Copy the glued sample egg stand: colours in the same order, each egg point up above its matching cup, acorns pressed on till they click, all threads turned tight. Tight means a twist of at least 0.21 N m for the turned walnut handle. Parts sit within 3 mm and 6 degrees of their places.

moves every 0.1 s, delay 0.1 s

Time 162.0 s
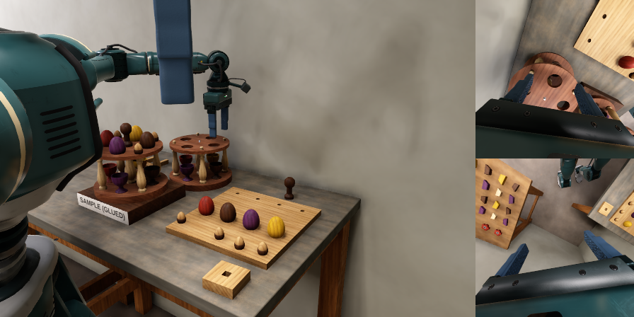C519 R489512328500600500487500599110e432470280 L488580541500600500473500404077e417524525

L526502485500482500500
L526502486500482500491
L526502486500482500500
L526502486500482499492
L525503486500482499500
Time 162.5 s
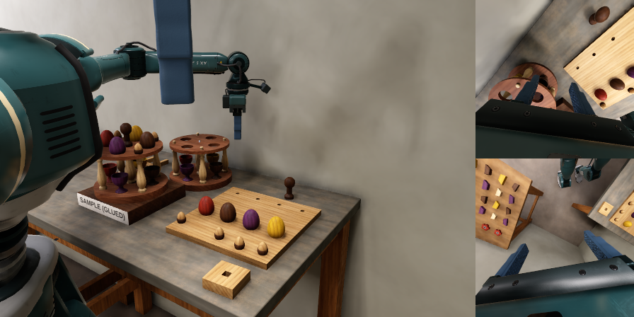C519 R489512327500600500487500599110e432470280 L503580534500600500506500400056e430524523

L525504486500483500500
L525505485500483500500
L526505485500482500500
L526506486501482500500
L527507485501482500497
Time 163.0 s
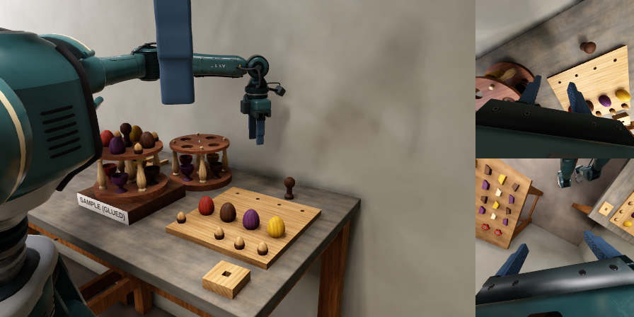C519 R489512327500600500487500599110e432470280 L517583526500600500539500408052e444524518

L528509485500482499500
L529511484500483499500
L530515483500483500500
L529519483500484500500
L524524487501489500500
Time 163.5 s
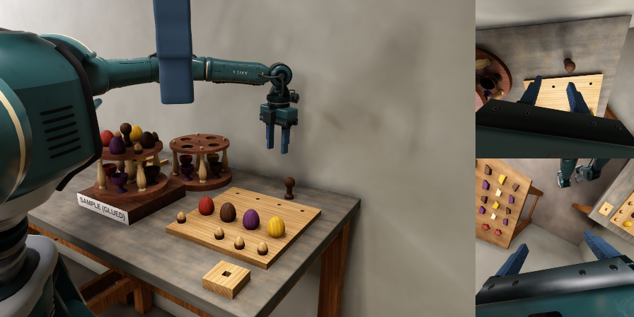C519 R489512327500600500487500599110e432470280 L532589517500600500566500425049e460528508

L517528491
L509525496500499499500
L503519499
L500511500
hold
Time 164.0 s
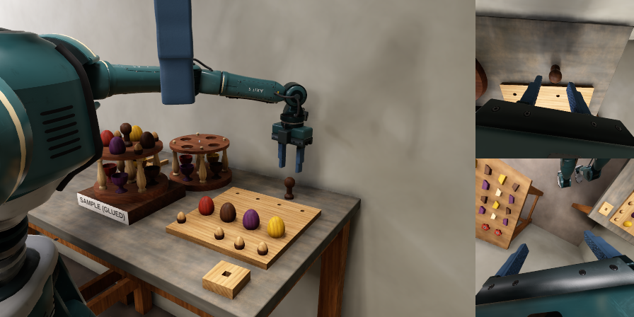C519 R489512328500600500487500599110e432470280 L538601514500600500572500430049e465533502

hold
hold
hold
L500508499
L501516497
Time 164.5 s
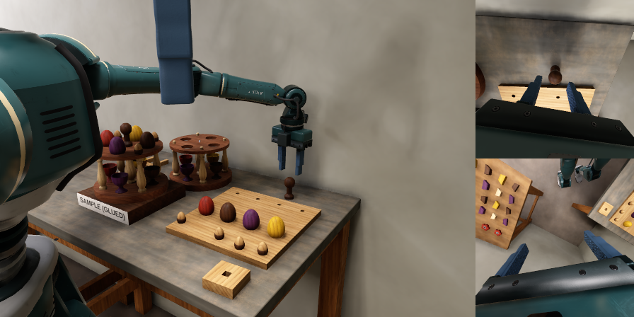C519 R489512327500600500487500599110e432470280 L538602514500600500572500430049e465534502

L501522497
L501523499
L500521500
L500516499
L500509500
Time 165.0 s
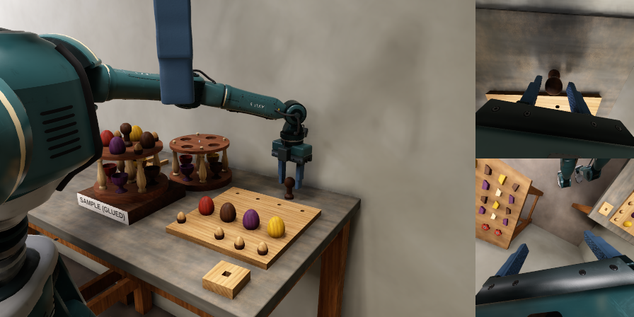C519 R489512327500600500487500599110e432470280 L539613513500600500572500430049e467540498

hold
hold
L500499500500500500473
hold
L500500500
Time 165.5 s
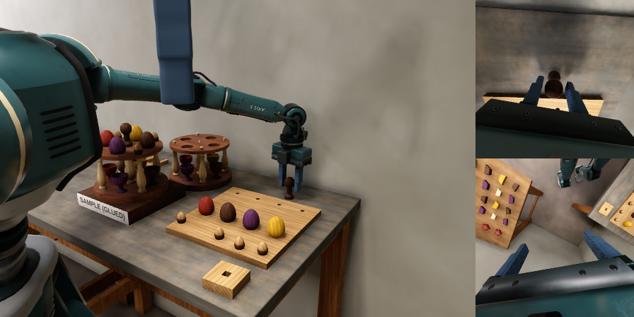C519 R489512327500600500487500599110e432470280 L539614513500600500572500430034e467540498

hold
hold
hold
L500500500500500500492
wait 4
L499490500
L496478502500499500500
L487468508500495500500
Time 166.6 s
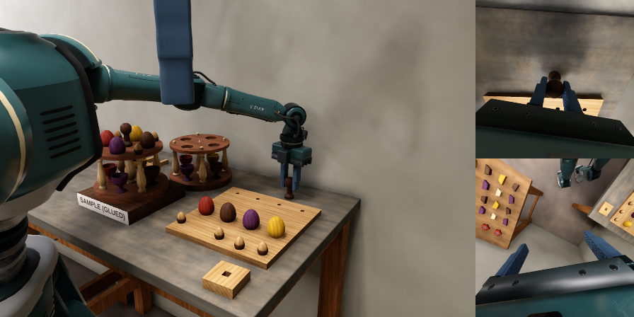C519 R490512327500600500487500599110e432470280 L538611513500600500572500430030e466537501

L478464513500491500500e476475528
L473467516500486500500e471478528
L471471516500482500500
L471476516500481501500
L472478516499481501500
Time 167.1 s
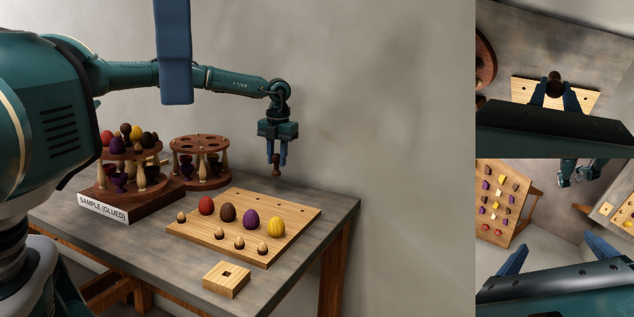C519 R489512327500600500487500599110e432470280 L526594520501600501586500449030e450528515

L473480516499481500500
L473481515500481500500
L473483515500481500500
L474484515500481501500
L474485515500481501500
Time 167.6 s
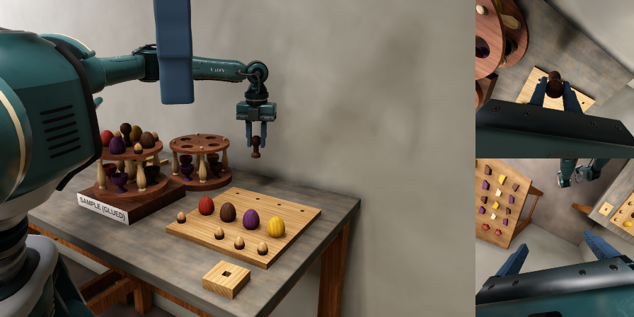C519 R489512327500600500487500599110e432470280 L511584529501600500598499482030e435524522

L474485515500481500500
L473485516500481500500
L472486516500481500500
L472486516500481500500
L471487516500481500500
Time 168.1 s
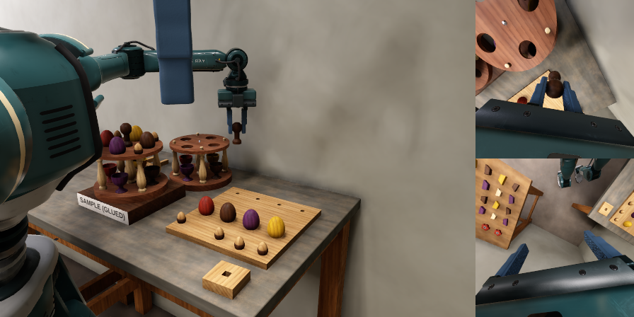C519 R489512327500600500487500599110e432470280 L496576537501600500598499518030e420523525

L469487517500481501500
L467488519500481501500
L464490521500481500500
L462494522500482500500
L466504519500488500500
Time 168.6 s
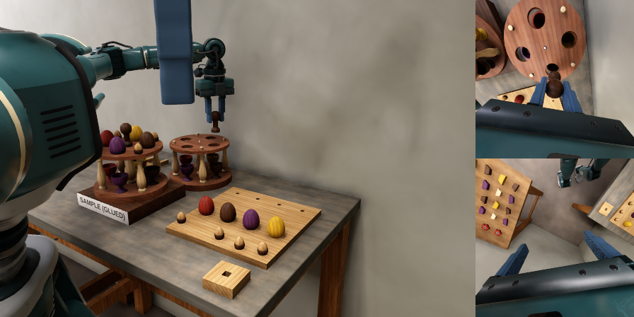C519 R489512327500600500487500599110e432470280 L480571546500600500587500549030e408524526

L473515515500495500500
L485520508
L495519503500500501500
L500512500
hold
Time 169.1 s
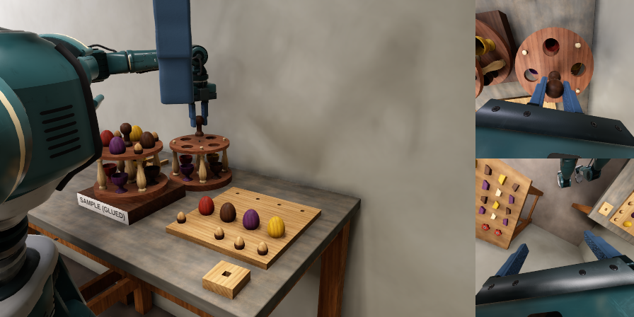C519 R489512327500600500487500599110e432470280 L469578552500600500581500558030e399526525

hold
hold
hold
L500503500
L500507500
L499508500
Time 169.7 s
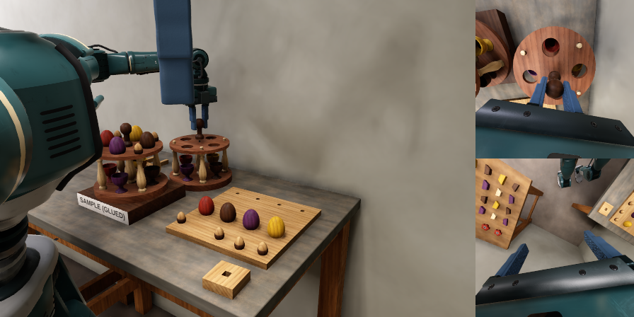C519 R489512327500600500487500599110e432470280 L469580552500600500582500558030e399526525

L500507500
hold
hold
hold
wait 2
L500503500500511500500
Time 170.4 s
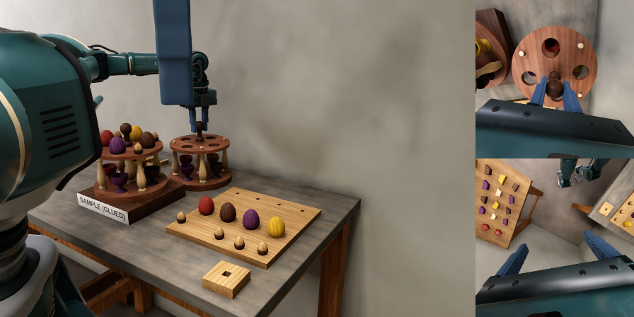C519 R489512327500600500487500599110e432470280 L469581552500600500581500558030e399526525

L500503500499523500500
L500503500499537500500
L500503500500548500500
L500503500500553500500
L500503501500554501500
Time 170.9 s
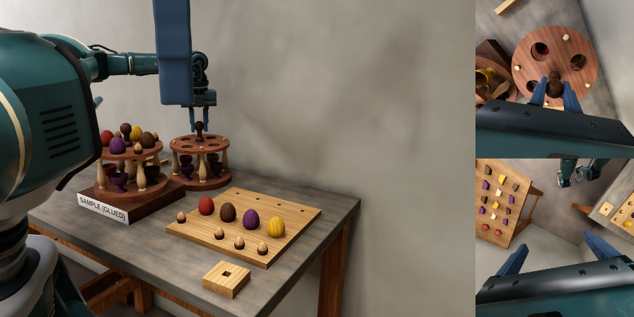C519 R489512327500600500487500599110e432470280 L469581552500600500600500502030e399526525

L500503501500554501500
L500503500500553501500
L499503500500554501500e500503500
L499503501500554501500
L499503501500554501500
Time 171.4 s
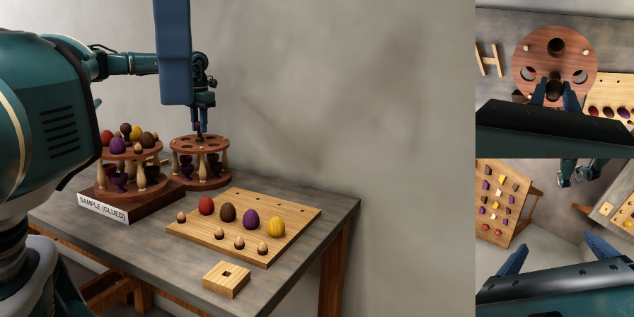C519 R489512327500600500487500599110e432471280 L469581552500600500557500418030e399526525

L499503501500553501500
L499503501500554501500
L500502501500554501500
L500502501500554500500
L500502500500554500500
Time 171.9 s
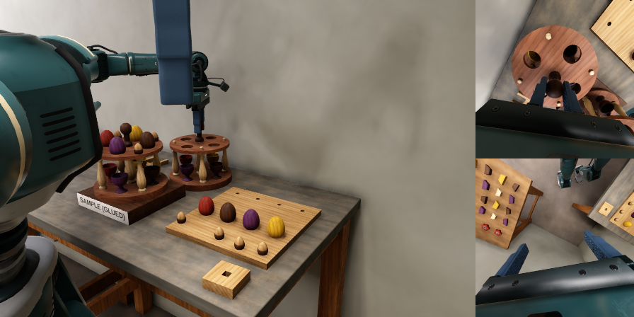C519 R489512327500600500487500599110e432471280 L469581552500600500463500407030e399526525

L500502500500554500500
L500502501500553500500
L500502501500554500500
L500502501500554500500
L500502501500554500500
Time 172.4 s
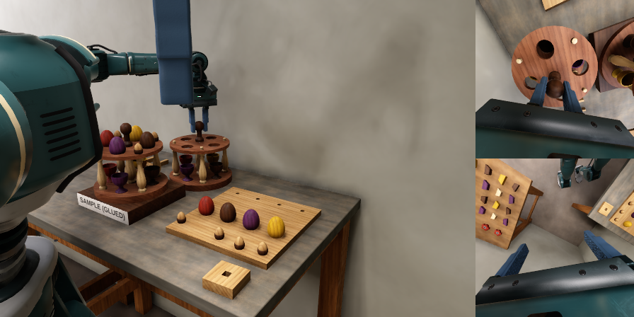C519 R489512327500600500487500599110e432471280 L469581552500600500402500479030e399526525

L500502501500554500500
L500502500500554500500
Re500499500 L500502500500552501500e500504500
L500502501500543501500
L501502501500534500500
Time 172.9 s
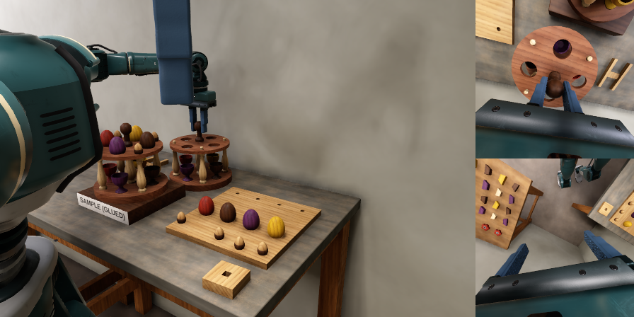C519 R489512327500600500487500599110e432471280 L469581552500600500425500566030e399526525

L500502500500519500500
hold
hold
hold
hold
L500502501500500500510
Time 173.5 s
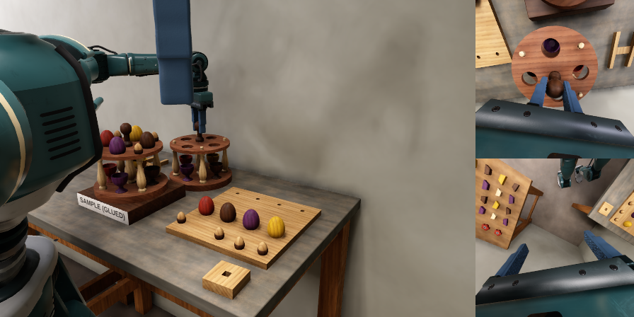C519 R489512327500600500487500599110e432471280 L469581552500600500443500582030e399526525

hold
hold
hold
L500500499500494500500
L500500500500483500500
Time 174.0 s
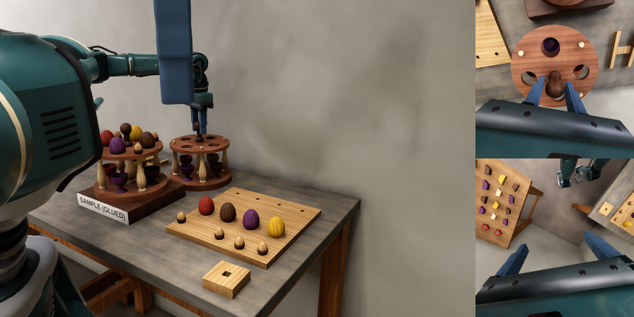C519 R489512327500600500487500599110e432471280 L469582552500600500440500580040e399526525

L500500500500470500500
L500500500500458500500
L500500500501450500500
L500500500501447500500
L500500500500447500500
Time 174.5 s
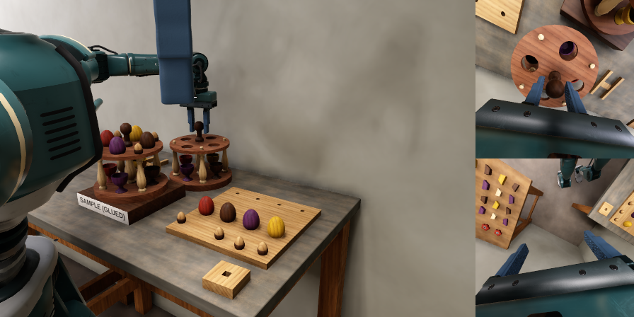C519 R489512327500600500487500599110e432471280 L469582552500600500401500516040e399526525

L500500500500448500500
L500500500500447500500
L500500500500447499500
L500500500501447499500
L500500500501447500500
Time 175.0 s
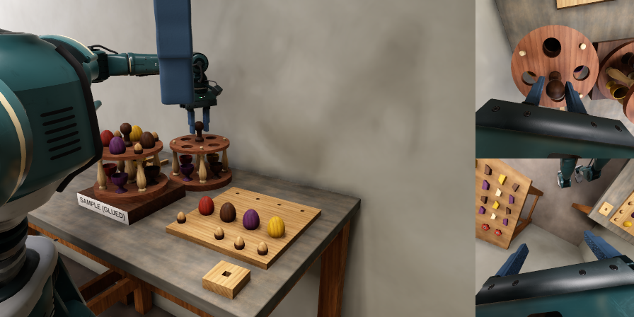C519 R489512327500600500487500599110e432471280 L469582552500600500432500427040e399526525

L500500500500447500500
L500500500500447500500
L500500500500447499500
L500500500500447499500
L500500500500447500500
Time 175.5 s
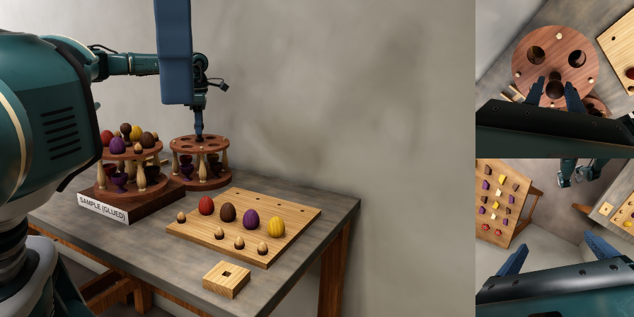C519 R489512327500600500487500599110e432471280 L469582552500600500523500403040e399526525

Re500499500 L500500500500447500500e501504500
L500500500501447500500
L501499500501444500500
L499501500500446500500
L500500500500447500500
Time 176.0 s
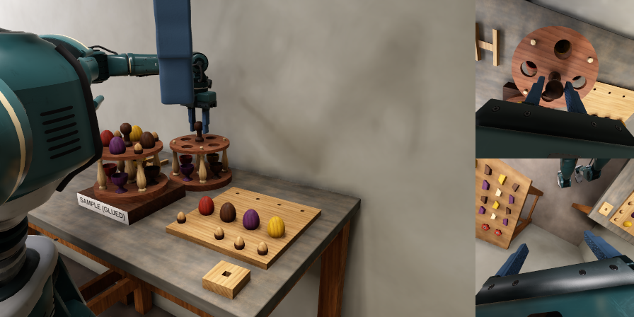C519 R489512327500600500487500599110e432471280 L469582552500600500594500466040e399526525

L500500500500447500500
L500500500500447500500
L500500500500447500500
L500500500501447500500
L500500500501447500500
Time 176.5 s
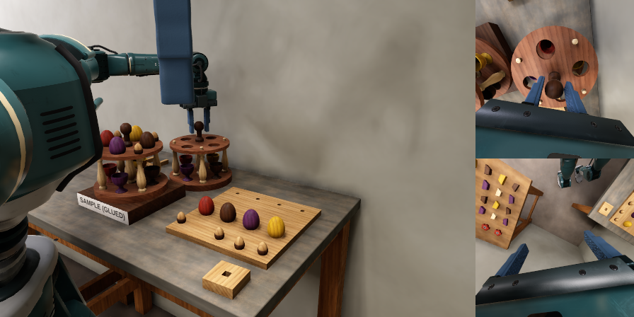C519 R489512327500600500487500599110e432471280 L469582552500600500581500559040e399526525

L500500500500447500500
L500500500500453499500
L500500500500463500500
L500500500500477500500
L500500499500490500500
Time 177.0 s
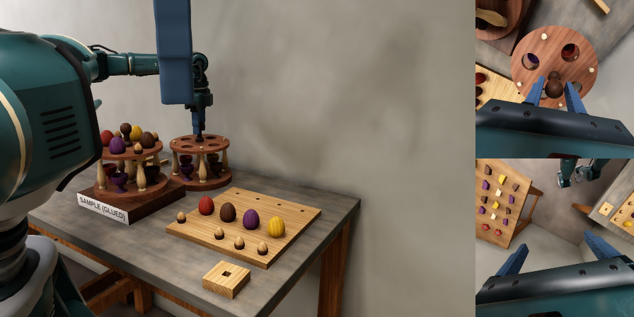C519 R489512327500600500487500599110e432471280 L469582552500600500519500598040e399526525

hold
L500500500
L500500500500500500482
hold
L500500500
hold
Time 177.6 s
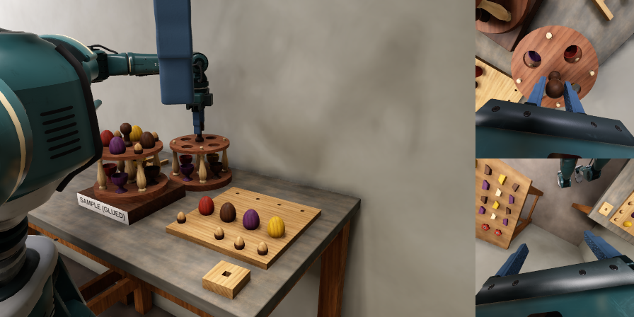C519 R489512327500600500487500599110e432471280 L469582552500600500516500599031e399526525

hold
hold
L500500500500506500500
L500500500500517500500
L500500500500530500500
L500500500500542500500
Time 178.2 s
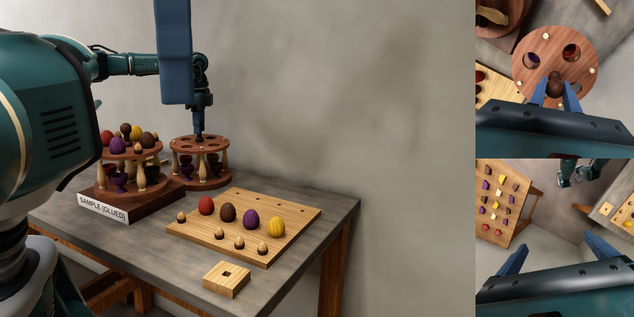C519 R489512327500600500487500599110e432471280 L469582552500600500533500594030e399526525

L500500500500550500500
L500500500500553500500
Re500499500 L500500500500554501500e501504500
L500500500500553501500
L500500501500556501500
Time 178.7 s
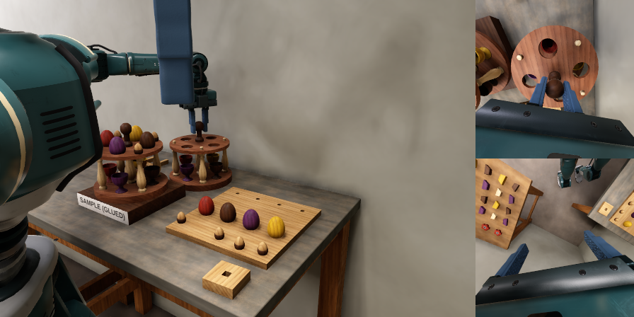C519 R489512327500600500487500599110e432470280 L469582552500600500594500533030e399526525

L500500500500555501500
L500500500500553501500
L500500500500553501500
L499500500499553501500
L499500500500553501500
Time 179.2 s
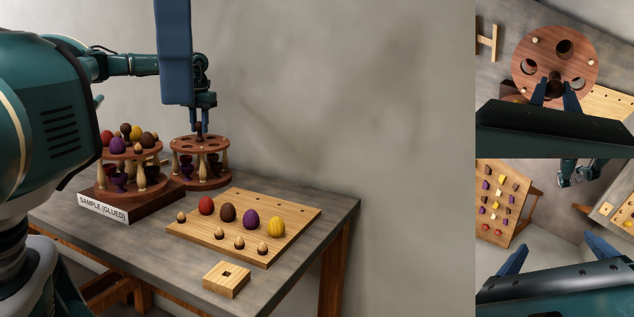C519 R489512327500600500487500599110e432470280 L469582552500600500578500437030e399526525

L500500501500553500500
L500500501500553500500
L500500501500553500500
L500500500501553500500
L500500500501553500500
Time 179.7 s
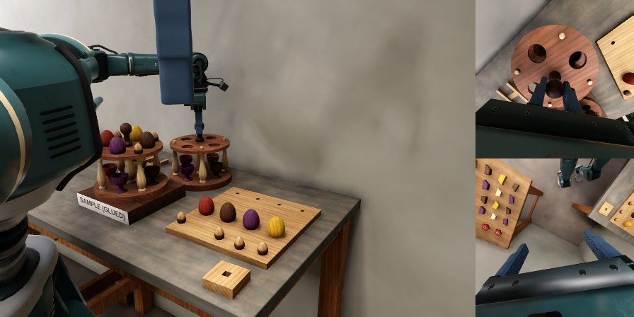C519 R489512327500600500487500599110e432470280 L469582552500600499491499400030e399526525

L500500501500553500500
L500500501500553500500
L500500500501553500500
L500500500501553500500e500502500
L500500500500553500500
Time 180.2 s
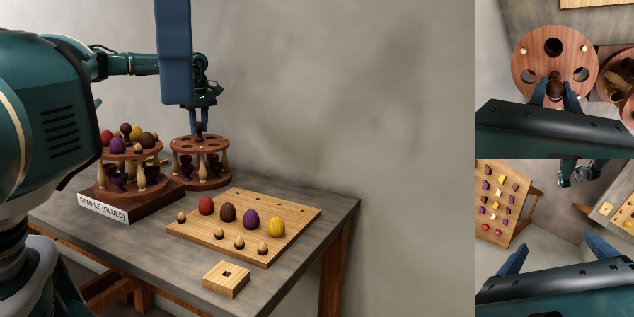C519 R489512327500600500487500599110e432471280 L469582552500600500412500452030e398526525

L501500500500553501500
L500500500500553501500
L500500500500553500500
L500500500500553500500
L500499500500548501500
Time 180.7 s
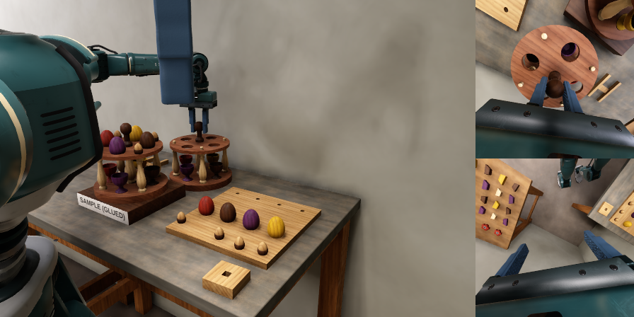C519 R489512327500600500487500599110e432471281 L469582552500600500412500547030e399526525

L500499500500537501500
L500499500500523500500
L499499500500510500500
hold
hold
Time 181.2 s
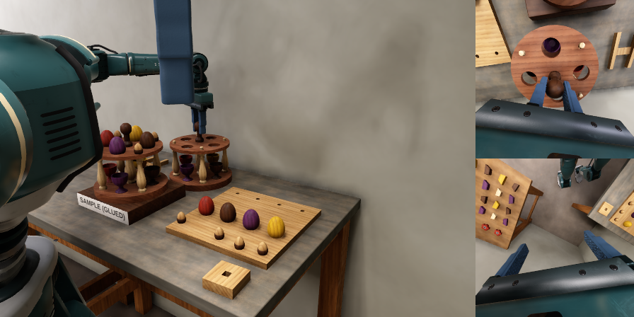C519 R489512328500600500487500599110e432471281 L469582552500600500443500582030e398526525

L500499500
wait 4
L499498500500500500510
hold
hold
L500501500
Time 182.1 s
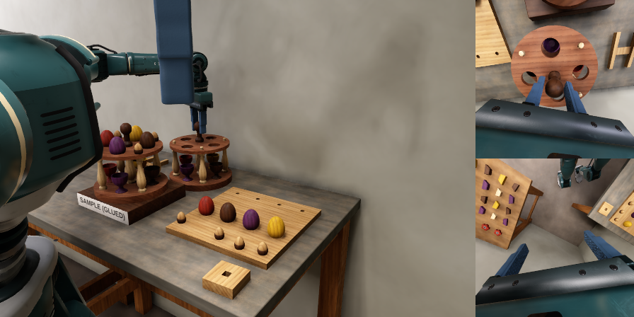C519 R489512327500600500487500599110e432471281 L468581552501600500442501582040e398526525

L501501500500495501500
L500501500500484501500
L500500500501470500500
L500500500501457500500
L500500500500450499500
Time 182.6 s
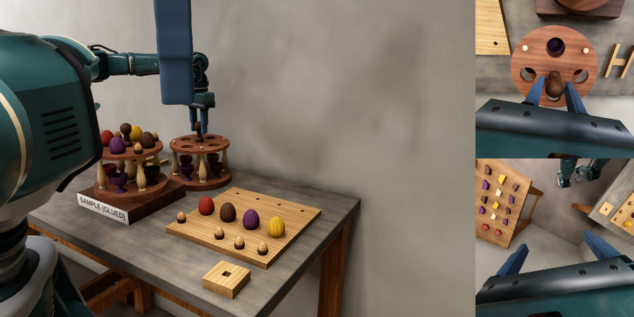C519 R489512327500600500487500599110e432471281 L469581552500600500420500559040e399526525

L500500500500448499500
L500500500500447500500
L500500500500447500500
L500500500500447500500
L500500500500447500500
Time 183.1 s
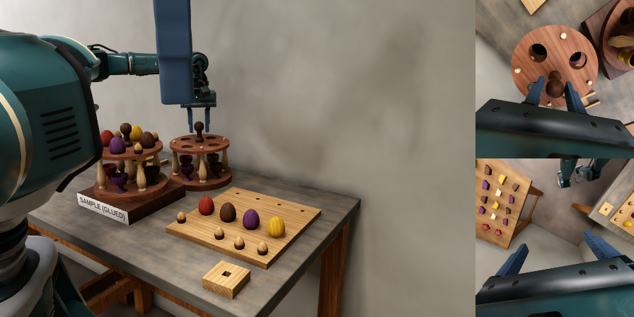C519 R489512327500600500487500599110e432471281 L469581552500600500405500467040e399525525

L500500500501447500500
L500500500501447500500
L500500500501447499500
L500500500500447499500
L500500500500447500500
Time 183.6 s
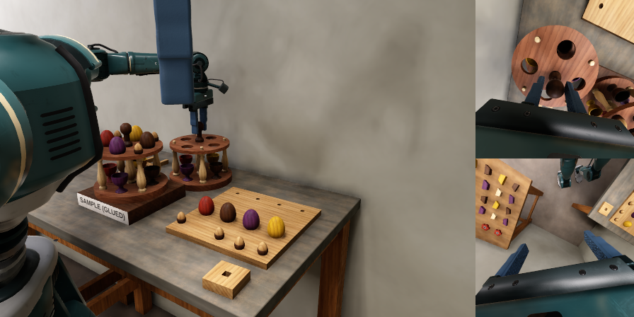C519 R489512327500600500487500599110e432471281 L469581552500600500475500403040e399525525

L500500500500448500500
L500500500501448500500
L500500500501447500500
L500500500500447499500e499502501
L500500500500447499500
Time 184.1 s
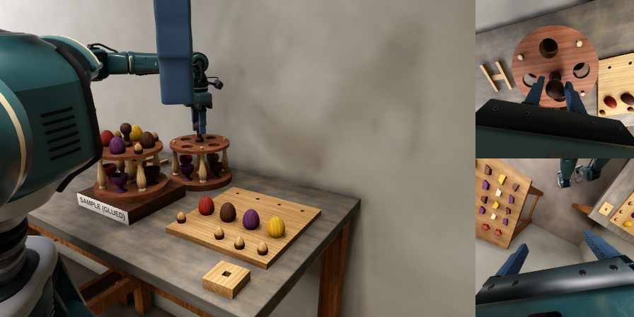C519 R489512327500600500487500599110e432471281 L469581552500600500566500425040e399525525

L500499500500447500500
L500499500500446500500
L500500500500447500500
L499501500500447500500
L500500500501447500500
